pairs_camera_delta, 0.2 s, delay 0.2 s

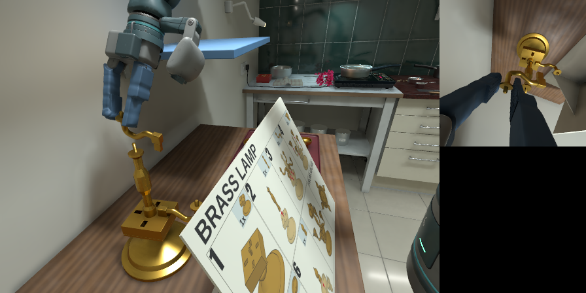R -164 -47 420, -22 98 4, 94 22 -27, 23. Base. Camera 412, -5 -89 -45

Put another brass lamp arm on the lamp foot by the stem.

position x=-51 y=+77 z=+27 rotation rx=-7.1 ry=-5.8 rz=-4.8 grip=-23 | base forward=+0 left=+0 turn_left=+0.0
